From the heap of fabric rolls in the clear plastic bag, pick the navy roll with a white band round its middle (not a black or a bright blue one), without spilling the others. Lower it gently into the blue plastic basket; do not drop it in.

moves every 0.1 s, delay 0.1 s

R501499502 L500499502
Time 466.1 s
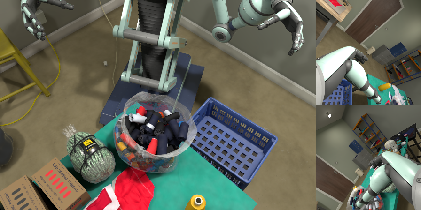C555 R433618408584522451450499413096t515488623i521606624m504606625r487607622e373659511 L593639410434518427425484564096t515512623i521394624m504394625r487393622e579698494

Lm500502500
R500499501 Li498500500m500519499r500511501
Li496500500m500544485r500542494
L501500501i495500500m502555462r502564467
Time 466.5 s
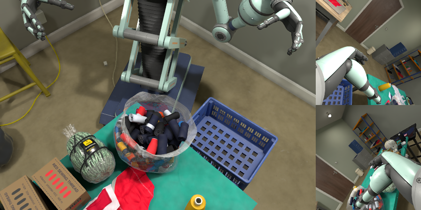C555 R433618408584522451450499413096t515488623i521606624m504606625r487607622e373659511 L593639410434518427425484564092t515512623i519394624m504416623r487409622e579698494

Lm502542456r503552448
Li498500500m502518468r503524455
Lr501503476
Lm500501494r500500492
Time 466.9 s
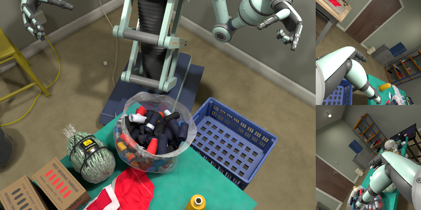C555 R433618408584522451450499413096t515488623i521606624m504606625r487607622e373659511 L593640410434518427425484564072t515512623i516395624m506456579r490460570e579698494

Li499500500m500500496r500500496
L499499494500500499500t500497501i500504501r500500498
L495499481501499497500t500493501i500507501
L489500470502498495500t500490501i500510501
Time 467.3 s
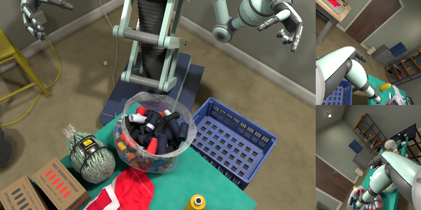C555 R433618408584522451450499414096t515488623i521606624m504606625r487607622e373659511 L592639406435520427424485564067t515509624i515399625m506456575r490460566e580698492

L485501464503497494500t500489500i500510500
L480501461503496492500t500489500i500510500
L475502461504495491500t500489500i500510500
L469505464506494491500t500489500i500510500
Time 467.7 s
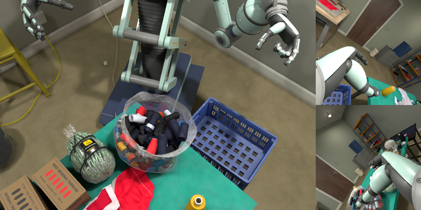C555 R433618408584522451450499414096t515488623i521606624m504606625r487607622e373659511 L583641388442531425420491559046t515495624i515412625m506456575r490460566e580696480

L464507469508493490500t500489500i500511500
L459508476509492489500t500490500i500505500
L454508484509490490500t500497500i500505500
L452508491509489491500t500498500i500504500
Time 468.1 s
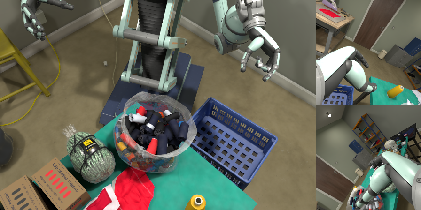C555 R433618408584522451450499414096t515488623i521606624m504606625r487607622e373659511 L568645378455547424413496549031t515484624i515421625m506456575r490460566e577694470

L450508496510489491500t500498500
L450507499510489491500t500496500i500504500m500500499
L449506501509488491500t501486498i501513498m500500497r500500498
L448504502508488492500t500499500i499500500m500501500r500499500e451489475
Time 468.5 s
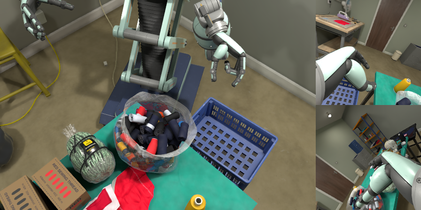C555 R433618408584522451450499414096t515488623i521606624m504606625r487607622e373659511 L544650377479564426405504530022t515479624i516428625m506456573r490460566e560690454

L448502503508488492500m500500501e435490485
L449501502507488493500i499493501r500500501e425489495
L452499500507488493500e428486501
L458498500506489494500e440483502
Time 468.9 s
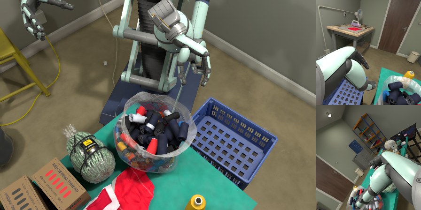C555 R433618408584522451450499414096t515488623i521606624m504606625r487607622e373659511 L523651377500573432402513513026t515481624i515425625m506456574r490460566e530685451

L466497499504491495500e454483502
L479498499502494496500e472487501
L492499500
hold
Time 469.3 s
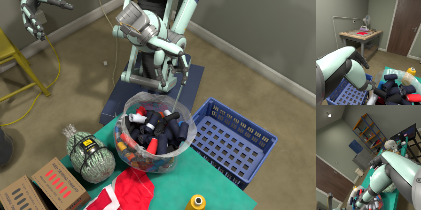C555 R433618408584522451450499414096t515488623i521606624m504606625r487607622e373659511 L513650377511575435402518504026t515481624i515425625m506456574r490460566e517680453

hold
hold
hold
L501499502
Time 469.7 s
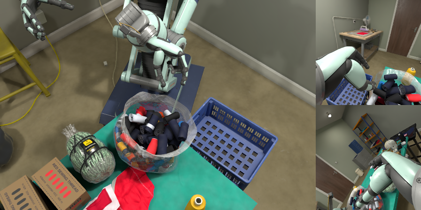C555 R433618408584522451450499413096t515488623i521606624m504606625r487607622e373659511 L513650377511575435402518504026t515481624i515425625m506456574r490460566e517680453

L502498502
hold
hold
L499499501501500500500t500499500
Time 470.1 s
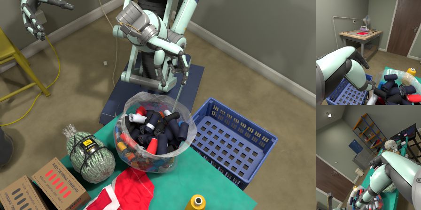C555 R433618408584522451450499413096t515488623i521606624m504606625r487607622e373659511 L513650377511575435402518504026t515481624i515425625m506456574r490460566e518680453

L495500498505501499500i500501500
L489501493509503497500t500493499i500506499m500500499r500500499e486488494
L484503490511504496500t500499500i500501500m500501500r499500500e481484493
L482504489513505495500t500497500i500503500m500501500r499500500e481481492
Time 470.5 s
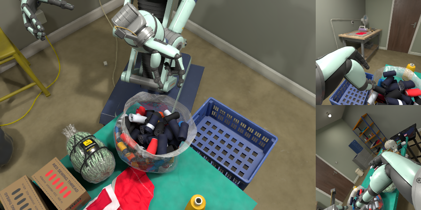C555 R433618408584522451450499414096t515488623i521606624m504606625r487607622e373659511 L509651374512582444403521510020t515477624i515428625m506457574r490460566e513677451

L482505487515505495500t501492499i501508499m500500498r500500498e482478490
L481506487515505495500t500501500i500501500m500499500r501500500e483477489
L482507488514505495500i500498500e485477489
L483508489514505495500e487477489
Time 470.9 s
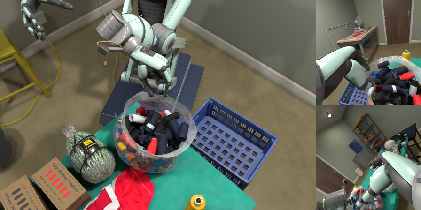C555 R433618408584522451450499414096t515488623i521606624m504606625r487607622e373659511 L501655369516591463406525522019t515477624i515429625m506456573r490460565e505668448

L485507491512504496500m500500501e489478490
L489506494509503497500
L494502497505502498500
hold
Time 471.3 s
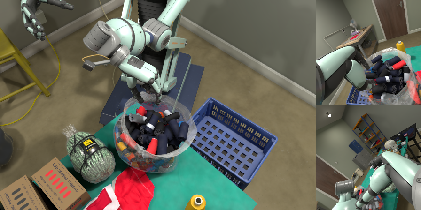C555 R433618408584522451450499414096t515488623i521606624m504606625r487607622e373659511 L495658366520595476409527530022t515479624i515428625m506456574r490460566e502662445

hold
hold
L505506496501500504500
L509513490502499508500e508495488
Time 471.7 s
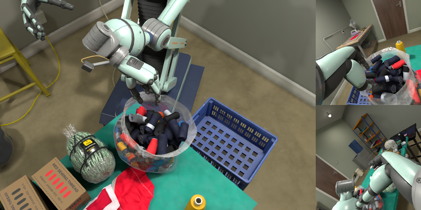C555 R433618408584522451450499413096t515488623i521606624m504606625r487607622e373659511 L496659365518596476408524531022t515479624i515428625m506456574r490460566e502662445

L509517489503499509500e512496486
L508518491503499508500e511496488
L505518495502499506500e510498491
L503517498501499504500e510500492
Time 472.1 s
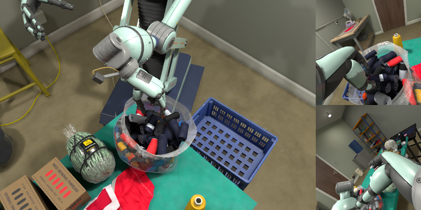C555 R433618408584522451450499413096t515488623i521606624m504606625r487607622e373659511 L498667360507598481405512530022t515479624i515428625m506456574r490460566e507663442

L502514499501500502500e508500494
L502510500e505499495
L501506501e502497496
hold
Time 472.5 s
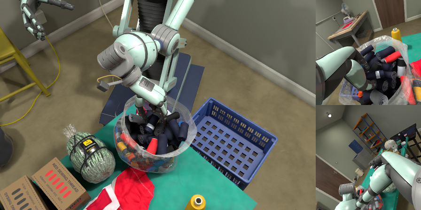C555 R433618408584522451450499413096t515488623i521606624m504606625r487607622e373659511 L499673360505598482405510530022t515479624i515428625m506456574r490460566e510665441

hold
Lt500499500
Lt500495500i500504500
Lt500492500i500507500
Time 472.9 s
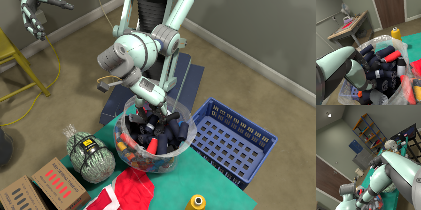C555 R433618408584522451450499413096t515488623i521606624m504606625r487607622e373659511 L499673360505598482405510530021t515478624i515428625m506456574r490460566e510665441

Lt500489500i500510500
Lt500499500i500503500
Lt500497499i500504499m500500498r500500499
L501498501m500500497r500500497
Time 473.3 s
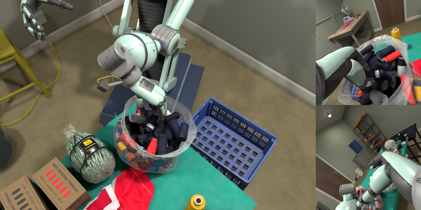C555 R433618408584522451450499413096t515488623i521606624m504606625r487607622e373659511 L499673360505598482405510530011t515472624i516435625m506456574r490460566e510665441

L501494502t500495499i500504499m500500497
L501489502m500500497r500500497e494490496
L500483502m500500497r500500497e490487497
L500479503m500500497e488484497
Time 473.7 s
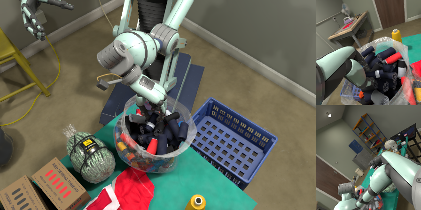C555 R433618408584522451450499413096t515488623i521606624m504606625r487607622e373659511 L498669360505598482405510530009t515470624i515436625m506456570r490460562e508664441

L500474503m500500497r499499498e487481496
L500471503e487479495
L501468502i500504499e488477494
L501467502e487475495
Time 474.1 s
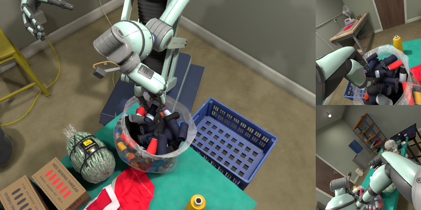C555 R433618408584522451450499413096t515488623i521606624m504606625r487607622e373659511 L498657360505598482405510530009t515469624i515436625m506456567r490459560e502657441

L501470502e489476494
L500475502e493479494
L501486502e497485494
L501495501
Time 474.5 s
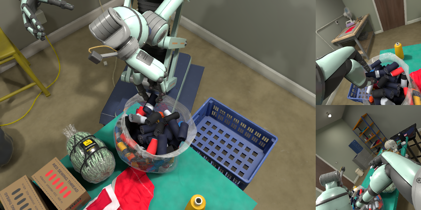C555 R433618408584522451450499413096t515488623i521606624m504606625r487607622e373659511 L498646361505598482405510530008t515469624i515436625m506456567r489459560e498650440

hold
hold
L514497504499500500500
L528495507499500501500
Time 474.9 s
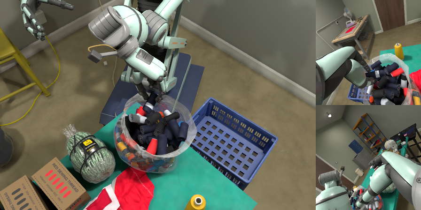C555 R433618408584522451450499413096t515488623i521606624m504606625r487607622e373659511 L500646361505598481405510530008t515469624i515436625m506456567r489459560e499651440

L539495509498500502500
L545496510
L550497511498500501500
L551500512498500502500
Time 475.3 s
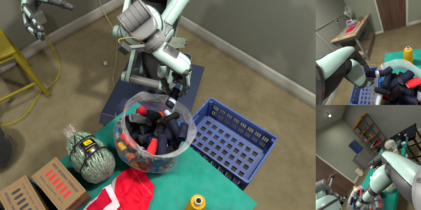C555 R433618408584522451450499413096t515488623i521606624m504606625r487607622e373659511 L516645364502598479405509530008t515469624i515436625m506456567r489459560e504657440

L551504512498501502500e527519495
L552508511497500501500e532521496
L550514511497500501500e534523499
L547520511498500501500e536525503
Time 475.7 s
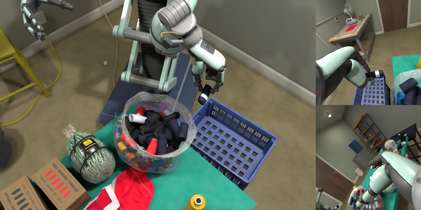C555 R433618408584522451450499413096t515488623i521606624m504606625r487607622e373659511 L541649368499597475405507531008t515469624i515436625m506456567r489459560e519669439

L544526510498500501500e541528507
L540531509498500502500e537528513
L536538508498500502500e526527521
L530541507498500502500e518526526
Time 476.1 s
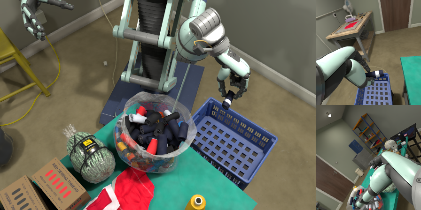C555 R434618408584522451450499413096t515488623i521606624m504606625r487607622e373659511 L559663371496596472405505531008t515469624i515436625m506456567r489459560e535682445

L525544507497500502500e519525529
L521546506497500502500t499497499e515523531
L518549505498500502500i501503499e509519532
L515549504498501502500e508517531
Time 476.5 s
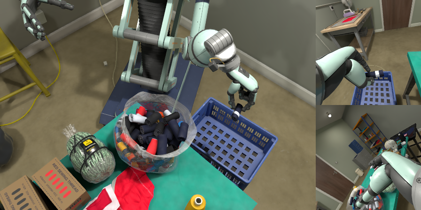C555 R433618408584522451450499413096t515488623i521606624m504606625r487607622e373659511 L567681373493595469405504531008t515469624i515436625m506456567r489459560e541690456

L512549504497500501500e522516530
L510550504497500501500e536514529
L509550503497501502500t500498500e542509526
L508550502e543504522
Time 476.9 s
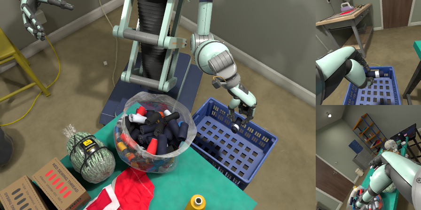C555 R433618408584522451450499413096t515488623i521606624m504606625r487607622e373659511 L573706374490593465405502532008t514469623i516436625m506456567r489459560e556699475

L506550502498500502500e538500517
L505551503497500502500i500503500e522500514
L504551502497500502500e511500510
L502549501498501502500t501497499e511499504
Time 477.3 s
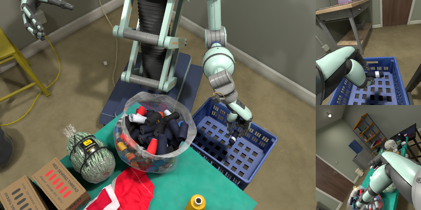C555 R433618408584522451450499413096t515488623i521606624m504606625r487607622e373659511 L575726374488592463405501532008t514470624i516436625m506456567r489459560e567700482

L502546501t501496499i500504499e507499499
L502541502499500501500e498500496
L501533501e493500493
L500527501e493500491
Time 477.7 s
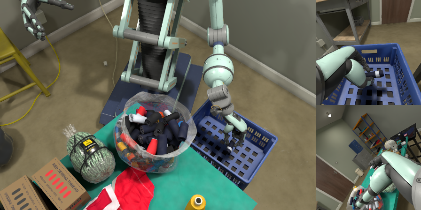C555 R433618408584522451450499414096t515488623i521606624m504606625r487607622e373659511 L575748375486591462405500532007t515469624i515436625m506456567r489459560e570700486

L500514501
hold
L500499501
hold
L500500501i501504499
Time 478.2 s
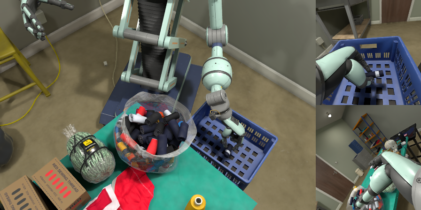C555 R433618408584522451450499413096t515488623i521606624m504606625r487607622e373659511 L575752375487591461405500533007t515469624i515436625m506456567r489459560e570700485

L500509501
L500518501t500497500
L500521501
L500520501
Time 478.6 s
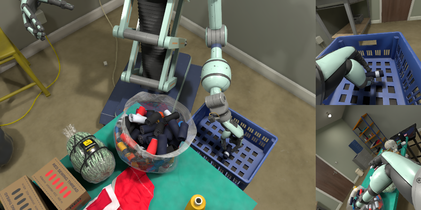C555 R433618408584522451450499413096t515488623i521606624m504606625r487607622e373659511 L575759375487591461405500532007t515469624i516437625m506456567r489459560e568700485

L500518501
L501516501i500505499
L500513501t500496499
L500510501
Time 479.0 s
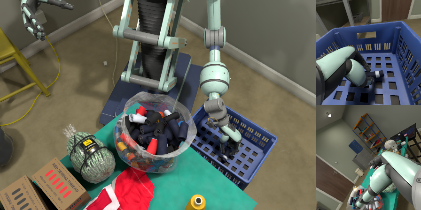C555 R433618408584522451450499413096t515488623i521606624m504606625r487607622e373659511 L575766375486591461405500533007t515469624i515437625m506456567r489459560e566700483

L500508501
L500506501t500497499i501504499
L500503501t500499500i500501500
Lt500501500i500499500
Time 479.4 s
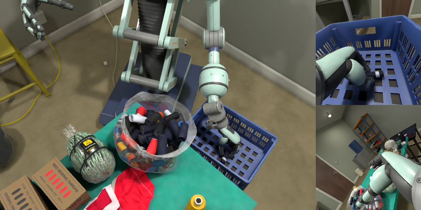C555 R433618408584522451450499413096t515488623i521606624m504606625r487607622e373659511 L575769375487591461405500533007t515469624i516437625m506456567r489459560e566700482

hold
Lt500501500i500499500
Lt500501500i500499500
Lt500503500i500496500
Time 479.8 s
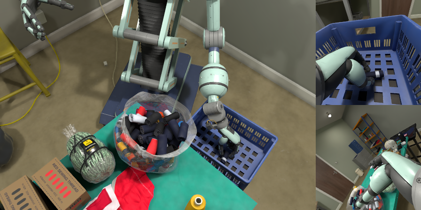C555 R433618408584522451450499413096t515488623i521606624m504606625r487607622e373659511 L575769375487591461405500533010t515470624i516435625m506456567r489459560e566700482

Lt500507500i499492500m500500502r500500502
Lt500510500i499487500m500501503r500501504
Lt500509500i499488500m500502504r500501505
Lt500506500i500495500m500500505
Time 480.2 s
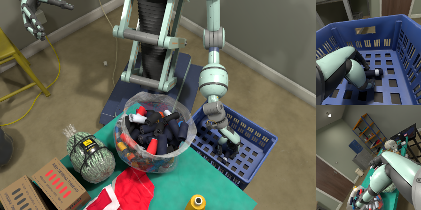C555 R433618408584522451450499413096t515488623i521606624m504606625r487607622e373659511 L575770375487591461405500533024t515479624i515423625m506457570r490460563e566700482

Li500501500r500500502
hold
hold
Lm500500501r501500501
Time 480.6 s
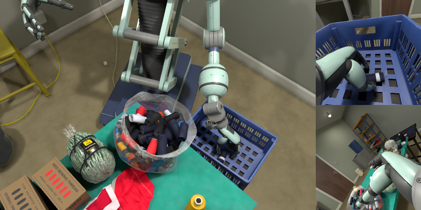C555 R433618408584522451450499413096t515488623i521606624m504606625r487607622e373659511 L575770375487591461405500533027t515482624i515424625m506457574r490460565e566700482

L501496501t500503500i500498500
L501487501t500506500i500494500
L501477501t500509500i500491500e504498497
L501468503t500511500i500490500e506498500
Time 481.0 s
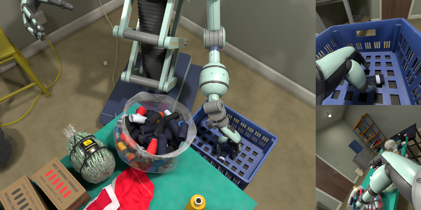C555 R433618408584522451450499413096t515488623i521606624m504606625r487607622e373659511 L575764375487591461405500532035t515487624i515418625m506457574r490460566e567700483

L502461504t500510500i500491500e506499502
L503456506e506500502
L503452508e506499502
L503452509e506499501
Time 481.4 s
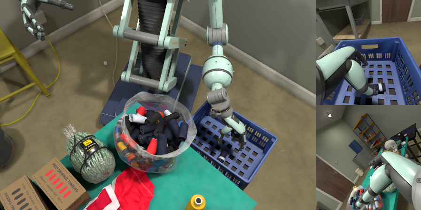C555 R433618408584522451450499413096t515488623i521606624m504606625r487607622e373659511 L576746377487591461405500532049t515497624i515410625m506457574r490460566e571700488

L503456509e505499498
L503463509e504499495
L502471507e503498493
L501484503
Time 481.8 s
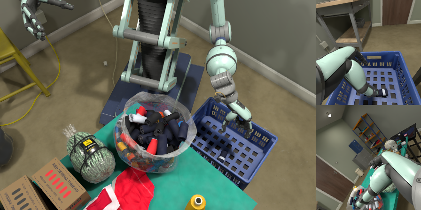C555 R433618408584522451450499413096t515488623i521606624m504606625r487607622e373659511 L577730380486591461405500533049t515497624i515410625m506457574r490460566e574700490

L501495501
hold
hold
hold
